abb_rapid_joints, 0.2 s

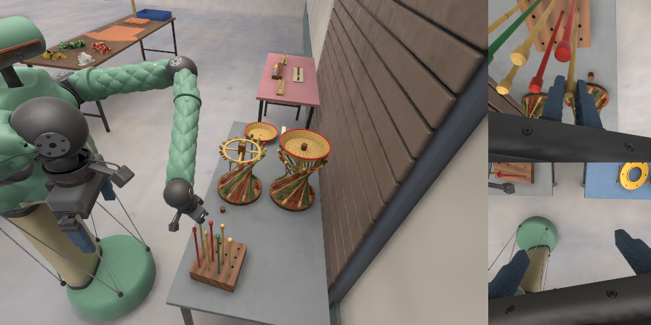R joints 19 117 3 117 123 -97 25, 496 -552 1446, 0 0 -100, 0 -100 0, 110. L joints 107 -8 -111 91 -85 82 143, 654 -293 1087, 23 25 -94, -73 68 0, 15. Torso joints 783. Base. Camera 728 -871 1868, 10 75 -66, 99 -8 5
T_ROB_R: MoveAbsJ [19.0,116.9,2.6,117.1,123.1,-97.2,25.2], vmax, fine, tool0;
T_ROB_R: g_MoveTo 110.0;
T_ROB_L: MoveAbsJ [107.0,-8.5,-111.2,90.7,-85.2,82.3,142.9], vmax, fine, tool0;
T_ROB_L: g_MoveTo 14.6;
Set_torso [782.6];
Set_base [0.0,0.0,0.0];

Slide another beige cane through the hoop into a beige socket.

T_ROB_R: MoveAbsJ [19.1,116.9,2.5,117.1,123.1,-97.2,25.3], vmax, fine, tool0;
T_ROB_L: MoveAbsJ [109.3,-7.5,-108.9,91.2,-83.2,84.3,141.8], vmax, fine, tool0;
T_ROB_L: g_MoveTo 8.5;
